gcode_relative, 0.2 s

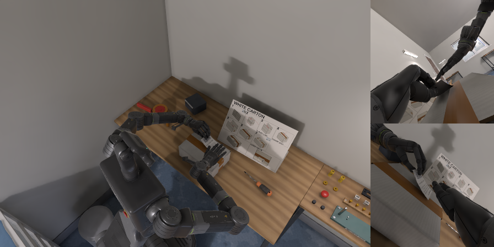R 457 10 913, 33 10 -94, 90 28 34, 30, tips 55 104 74, 27 143 97, 4 153 102, -18 145 97, -40 123 85. L 518 138 947, 14 -85 -50, -9 49 -87, 0, tips 15 -42 124, 20 -53 125, 5 -53 125, -12 -52 121, -28 -51 109. Base. Camera -109 -567 2273, 35 51 -78, 80 -60 -3

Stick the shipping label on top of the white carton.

T1 G91 G1 X-3.5 Y22.0 Z-21.1
T2 G91 G1 X-1.2 Y5.0 Z-11.0
